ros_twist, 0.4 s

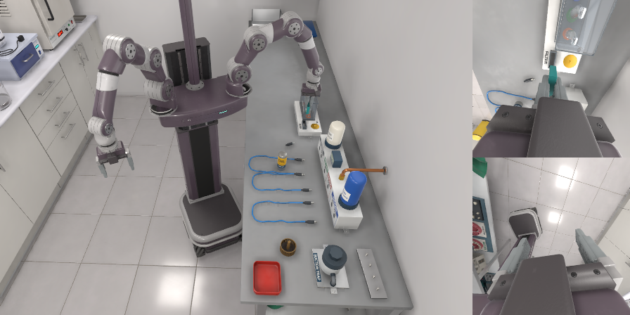R 317 -436 280, 0 0 -100, 0 -100 0, 94. L 128 564 186, 0 -2 -100, 45 89 -1, 13. Base. Camera 1282 -315 1197, -66 26 -71, 38 93 -1

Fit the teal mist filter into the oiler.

right_twist: {linear: {x: 0.001, y: 0.001, z: 0.000}, angular: {x: 0.00, y: 0.00, z: 0.00}}
right_gripper: {position: 0.094}
left_twist: {linear: {x: -0.008, y: 0.006, z: -0.155}, angular: {x: 0.00, y: 0.00, z: 0.05}}
left_gripper: {position: 0.000}
cmd_vel: {linear: {x: 0.000, y: 0.000}, angular: {z: 0.000}}
